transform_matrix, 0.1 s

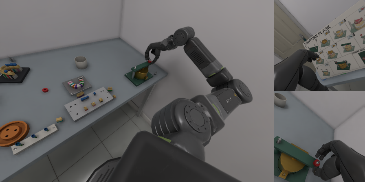R 301 -621 866, 4 -3 -100, 95 -30 4, 27, tips 15 26 125, 24 68 125, 7 67 125, -10 40 65, -22 39 59. L 396 362 970, 34 0 -94, -94 0 -34, 96, tips 15 12 123, 21 -106 124, 4 -106 125, -13 -107 122, -28 -104 102. Base. Head -60 43. Camera 153 -72 1200, 19 -63 -75, -84 -50 21
right matrix: 0.306 0.951 0.038 0.301 0.952 -0.305 -0.026 -0.621 -0.013 0.045 -0.999 0.866; gripper: 0.027; thumb: 0.015 0.026 0.125; index: 0.024 0.068 0.125; middle: 0.007 0.067 0.125; ring: -0.010 0.040 0.065; little: -0.022 0.039 0.059
left matrix: 0.003 -0.939 0.344 0.396 -1.000 -0.003 0.002 0.362 -0.001 -0.344 -0.939 0.970; gripper: 0.096; thumb: 0.015 0.012 0.123; index: 0.021 -0.106 0.124; middle: 0.004 -0.106 0.125; ring: -0.013 -0.107 0.122; little: -0.028 -0.104 0.102
base: 0.000 0.000 0.000
head: -1.043 0.749

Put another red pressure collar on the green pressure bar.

right matrix: 0.306 0.951 0.038 0.301 0.952 -0.305 -0.026 -0.621 -0.013 0.045 -0.999 0.879; middle: 0.007 0.068 0.125; ring: -0.010 0.040 0.066; little: -0.022 0.039 0.060
